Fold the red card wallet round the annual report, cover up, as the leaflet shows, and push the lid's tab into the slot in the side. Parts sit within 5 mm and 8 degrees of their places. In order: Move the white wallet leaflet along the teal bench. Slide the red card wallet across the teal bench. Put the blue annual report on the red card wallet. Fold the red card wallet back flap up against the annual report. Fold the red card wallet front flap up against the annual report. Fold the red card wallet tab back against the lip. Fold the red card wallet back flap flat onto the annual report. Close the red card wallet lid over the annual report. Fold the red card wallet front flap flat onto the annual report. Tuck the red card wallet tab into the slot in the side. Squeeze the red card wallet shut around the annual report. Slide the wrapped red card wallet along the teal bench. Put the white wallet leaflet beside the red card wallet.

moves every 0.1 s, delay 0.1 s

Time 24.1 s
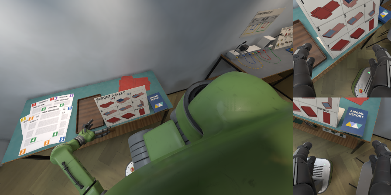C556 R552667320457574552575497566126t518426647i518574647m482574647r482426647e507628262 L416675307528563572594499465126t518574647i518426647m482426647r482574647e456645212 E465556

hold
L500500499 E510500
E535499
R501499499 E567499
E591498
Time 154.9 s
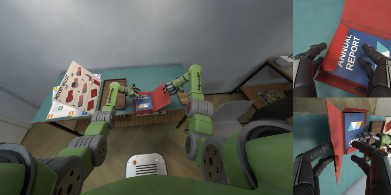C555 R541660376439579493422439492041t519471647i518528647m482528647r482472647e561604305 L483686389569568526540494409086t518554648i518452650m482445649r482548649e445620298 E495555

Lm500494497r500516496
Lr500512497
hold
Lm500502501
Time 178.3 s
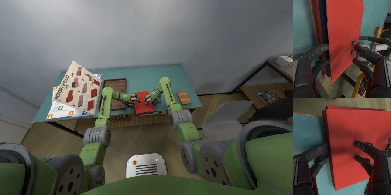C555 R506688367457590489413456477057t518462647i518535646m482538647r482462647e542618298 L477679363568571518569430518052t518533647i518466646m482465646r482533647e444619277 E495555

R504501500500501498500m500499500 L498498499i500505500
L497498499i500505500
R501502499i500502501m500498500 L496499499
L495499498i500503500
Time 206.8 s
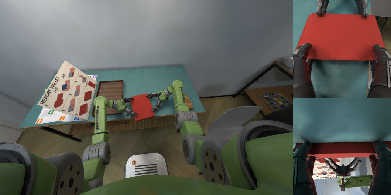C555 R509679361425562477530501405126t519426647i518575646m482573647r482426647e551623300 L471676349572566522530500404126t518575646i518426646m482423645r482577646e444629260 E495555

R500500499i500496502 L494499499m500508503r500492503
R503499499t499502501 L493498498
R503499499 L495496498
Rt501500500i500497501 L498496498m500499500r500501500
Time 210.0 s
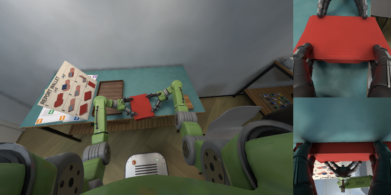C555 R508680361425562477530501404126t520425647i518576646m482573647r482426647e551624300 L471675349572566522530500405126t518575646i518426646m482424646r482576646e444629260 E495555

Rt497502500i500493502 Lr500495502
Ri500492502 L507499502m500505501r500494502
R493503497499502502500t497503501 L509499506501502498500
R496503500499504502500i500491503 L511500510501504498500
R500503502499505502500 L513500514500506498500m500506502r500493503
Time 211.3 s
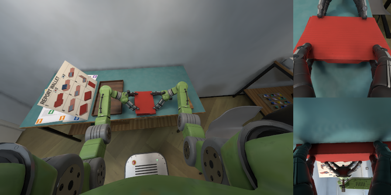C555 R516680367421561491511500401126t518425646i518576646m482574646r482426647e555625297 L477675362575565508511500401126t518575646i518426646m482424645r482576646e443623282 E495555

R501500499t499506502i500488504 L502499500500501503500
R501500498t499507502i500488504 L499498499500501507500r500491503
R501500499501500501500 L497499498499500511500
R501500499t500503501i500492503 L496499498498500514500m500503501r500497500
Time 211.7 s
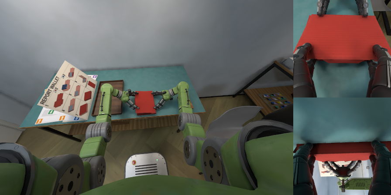C555 R517679367421560492510499400126t517428648i518572648m482574646r482426647e555625298 L477675363571570507510500400126t518575646i518426646m482430648r482569649e443622283 E495555

R501500499501500500500t501501500i500493502 L496499499498500516500t500499500m500501501r500499500
R501500500t501499499i500495502 L497498500499500514500m500500501r500503499
R502499500t502496499i500496501 L498498499499500512500m500498500r500506498
R505493499t502495499i500497501 Lm500497498r500506497
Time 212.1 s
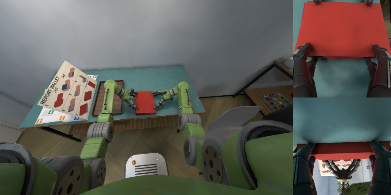C555 R517679367421560492510499400123t517431648i518569649m482574646r482426647e556625298 L475675363555583506510500401126t518574646i518426646m482431649r482567649e446620283 E495555

R507487499500502500500t501497499i500499500 Lm500496497r500505498
R505484498496507498500i500505498 Lm500496498
R502486496492511495500i500506498
R500487496491513494500i500506498
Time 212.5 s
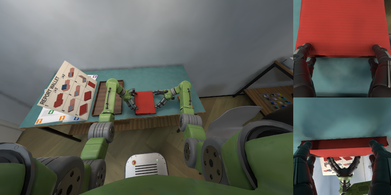C555 R520675367421561494505497400126t519426647i518568649m482574646r482426647e556625295 L475675363550586505510500401126t518573646i518426646m482428647r482574646e447620282 E495555

R499487497490514494500 L499499499500500501500
R499488497490514494500
R499488497490513495500
R499489496490513495500
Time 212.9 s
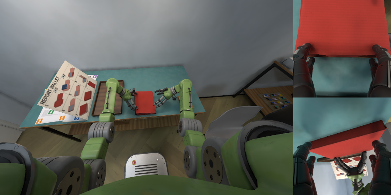C555 R520670366427568501483483403126t519426647i518574647m482574646r482426647e554625289 L475675363549587505510500400126t518574646i518426646m482426647r482574646e447620283 E495555

R499490496490513494500t500503500i500498500m500497500r500503500
R499493496491514494500t500509500i500492500m500491500r500508500
R498495496491514494500t500512500i500489500m500488500r500512500 Li500501500
R497498496490513495500t500510500i500490500m500489500r500511500
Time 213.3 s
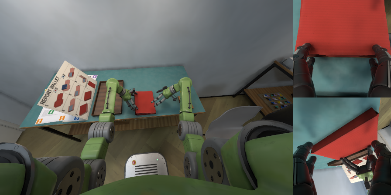C555 R520666365434575505461472412125t519430647i518570647m482570647r482430647e552624285 L475675363549587505510500400126t518574646i518426646m482426647r482574646e447620282 E495555

R496499496490513495500t500507500i500490500m500489500r500511500
R496500496490514494500t500505500i500490500m500489500r500511500
R496500496490514494500t500505500i500490500m500489500r500511500
R496500495491513494500t500506500i500490500m500489500r500511500 Li500500501
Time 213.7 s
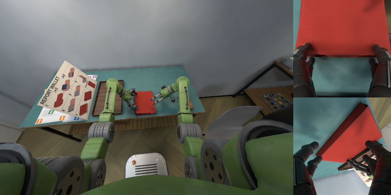C555 R519666364442581507441464428099t519442647i518557647m482555647r482444647e550623283 L475675363549587505510500401126t518574646i518426646m482426647r482574646e447620282 E495555

R496501495491513494500t500507500i500490500m500489500r500511500
R496501496490513494500t500508500i500490500m500488500r500511500
R496501496490514494500t500508500i500490500m500495500r500504500
R496500496491514494500t500508500i500496500m500495500r500505500
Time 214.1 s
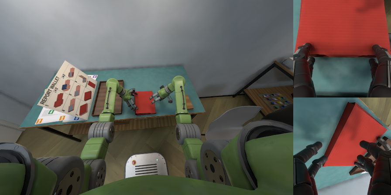C555 R517667362451587505425460447079t519450647i518545647m482542647r482458647e548621282 L475675363549587505510500401126t518574646i518426647m482426647r482574646e447620283 E495555

R497501495490514495500t500509500i500496500
R496500496490513495500t500497500i500498500m500498500r500502500
R496500496490513494500t500504499i500486498m500488498r500512498 Li500500499
R496500496491514494500t500503500i500498500m500499500r500501500
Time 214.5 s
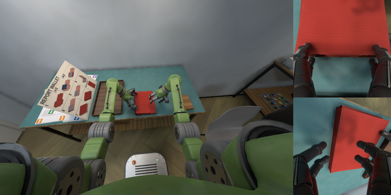C555 R516668361459591502413461470065t519459647i518539647m482537647r482462647e546619283 L475675363549587505510500401126t518574646i518426647m482426647r482574646e447620283 E495555

R497501496491513494500i500501500m500502500
R498500497494508496500t500503500i500505500
Rr500498500
Rm500501500
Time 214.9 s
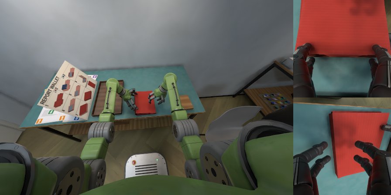C555 R515668359466594497406466491059t519462647i518536647m482536647r482464647e544616284 L475675363549587505510500400126t518574646i518426646m482426647r482574646e448620282 E495555

hold
hold
hold
R500500500
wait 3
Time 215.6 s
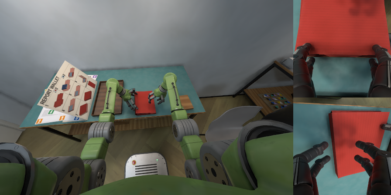C555 R515668359466594497406466491059t519463647i518537647m482537646r482463647e544616285 L475675363549587505510500400126t518574646i518426646m482426647r482574646e447620282 E495555

R497508499500499503500
R495517499500499506500
R496518499500500506500
R498513499500500505500
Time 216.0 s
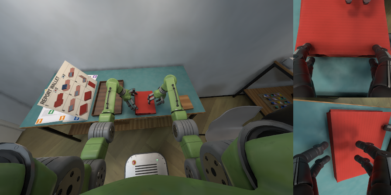C555 R514673359461592496408461490059t519463647i518537647m482537646r482463647e545618285 L475675363549587505510500401126t518574646i518426646m482426647r482574646e448620283 E495555

R499511499500500505500
R499510499500500504500
R498507498
R496503498500500499500 L500497499
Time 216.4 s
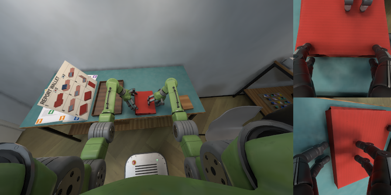C555 R513678359455589495411455491059t519463647i518537647m482537646r482463647e546620285 L475675363549587505510500401126t518574646i518426646m482426647r482574646e447620282 E495555

R497501498 L499488498
L498479496t500497500i500504500m500503499r500497500
L499480496496494498500t500491500i500509500m500508499r500491500
L500488496491488497500t500488500i500513500m500511500r500488500
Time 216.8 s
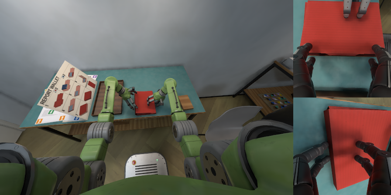C555 R512678359457590495411456490058t519463646i518537647m482537646r482463647e545620285 L474669362550587505511499401126t518572647i518429646m482429647r482572647e447618282 E495555

L500492496489486496500t500489500i500512500m500512500r500488500
L499494496488485496500t500493500i500512500m500512500r500489500
L499495497488485496500t500495500i500512500m500512500r500489500
L500494497489485496500t500495500i500512500m500512500r500488500
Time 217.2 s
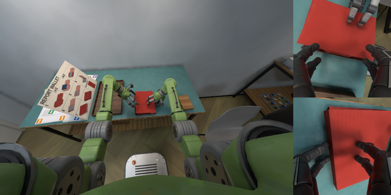C555 R512678359457590495411456490058t519463646i518537646m482537646r482463647e545620285 L474666361554584502532482407099t518558647i518444647m482443647r482557647e446615282 E495555

L500495497489485497500t500494500i500512500m500512500r500488500
L500496497489485497500t500493500i500512500m500512500r500488500
L500498497489485496500t500492500i500512500m500512500r500488500
L500499497489485496500t500491500i500510500m500511500r500488500
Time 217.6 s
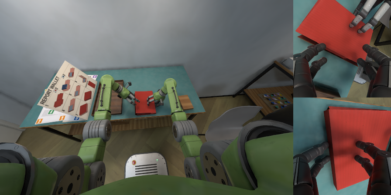C555 R512678359457590495411456490058t519463646i518537646m482537646r482463647e545620285 L474664360558582501551465421076t518551647i518459647m482458647r482543647e446612282 E495555

Rt500499501 L500500498489486496500t500491500i500505500m500505500r500495500e498500501
L500500498489486497500t500491500i500503500m500504500r500495500
L500501499489485497500t500489500i500502500
L500502499490485496500t500490499i500517497m500517497r500483497
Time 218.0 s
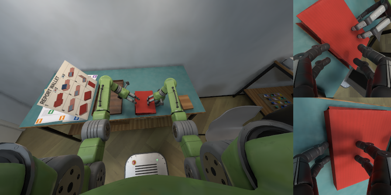C555 R512678359457590495410456490058t519464647i518537646m482537646r482463647e545620285 L475663359562579501564450441058t518539647i518466647m482465647r482535647e445611282 E495555

Rt500498500 L500502498489485496500t500499500i500501500m500501500r500499500
L500501498489485496500t500496500i500503500m500503500r500497500
Rm500500501 L500502498489485497500t500500501i500492501m500493501r500507501
L500502498489485497500t500499500
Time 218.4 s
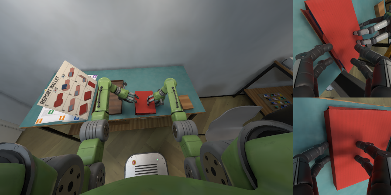C555 R512678359457590495410456490058t519463647i518537646m482537646r482463647e545620285 L475664359566575502571440463047t518534647i518472646m482471646r482529646e444610281 E495555

L500502499489485496500
L500502499489485496500
L500502498489486497500
L501503498490486497500
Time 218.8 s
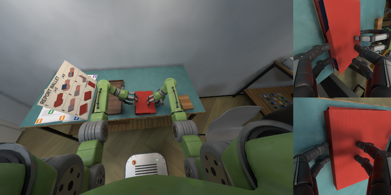C555 R512678359457590495411456490058t519463647i518537646m482537647r482463647e545620285 L475665359569572505572432491050t518533647i518467646m482468646r482532647e443610280 E495555

Rt499498500 L502507498494491498500
Rm500500499 L503508499
L502506499
L501502500500500500500
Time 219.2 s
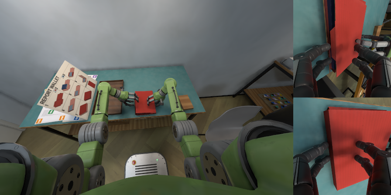C555 R512678359457590495411456491059t518463647i518537646m482537647r482463647e545620285 L476668359570571507570429508050t518533647i518467646m482468646r482532647e443610279 E495555

Rt500498500 L500499500
hold
hold
L504499500
Rt501498500 L508499501
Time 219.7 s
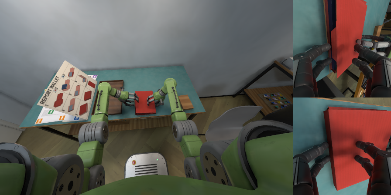C555 R512678359457590495411456491059t518463646i518537646m482537646r482463647e545620285 L476669359570571507570429508050t518533647i518467646m482468646r482532647e443611279 E495555

L509499501
R499501499 L507499500
R498501499 L507499500
R497501499500500501500 L507499500i500501500
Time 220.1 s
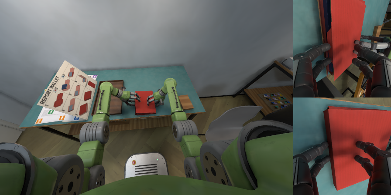C555 R512678359457590495411456490059t519463646i518537646m482537646r482463647e545620285 L479669359570571507571430508051t518533647i518466646m482466646r482532647e444611279 E495555

R497501499m500500501 L507499500
R497501499i500500501 L507500500
R496501499i500498500m500499500 L507500500m500503500
R496502499t499505500i500493499m500494499r500508499 L507499500i500503500
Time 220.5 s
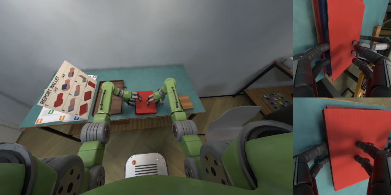C555 R511678360456590495411456491060t519461646i518537647m482536646r482461647e545620286 L481669360570571507571430508052t518533647i518465646m482465646r482532647e445611280 E495555

Rt499508499i500491498m500493499r500512498 L506499500i500504500m500504500
Ri500492499r500513498 Li500505500m500505500
Rt500509499i500492499m500494499r500514498 Li500506500m500506500
Rt500510499m500492499r500514498 Li500507500m500507500
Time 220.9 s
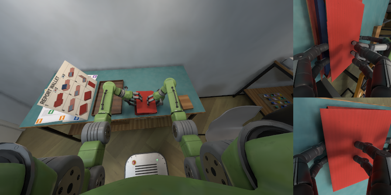C555 R511678360456590495411456491057t518461646i518533646m482534646r482461646e545620286 L483669360570571507571430508053t518533647i518464647m482464647r482532647e446611280 E495555

R498501499t500509500m500493500 Lm500508500
R501501499t500507500i500496500m500496500r500510499 L501499499i500508500
R503501499t500505500i500498501m500498501r500507500 L498499499m500508499
R503501499t500502500i500500501m500499501r500505500 L496499498i500507499
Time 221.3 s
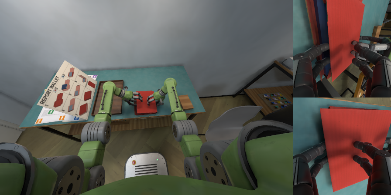C555 R512678360456589495411455491054t519463647i518533646m482534646r482463647e545620285 L483669360570571507571430508052t518533647i518465647m482465647r482532647e446611279 E495555

R502501499i500500501m500499500r500503499 L494498498i500506499m500506499
Rt500499500m500499500r500501500 L493498499
Ri500499500 L493499499
R500500499500500499500t500501500i500497499m500497500r500502500 L492500497i500497500m500497500
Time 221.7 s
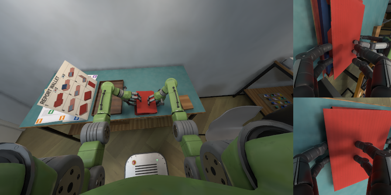C555 R512678360455589495411455491055t519465646i518535647m482535647r482465646e546620285 L480668360570571507570429508046t518533647i518472646m482471646r482532647e445611279 E495555

Rm500498500 L489501494i500495500m500495500
Rt500499500i500501500m500501500r500500499 L487502489e496504492
Rt500501500i500499500m500498500r500501500 L491503480e499506483
Rt500499500i500502500m500501500r500499500 L497504471e502507475
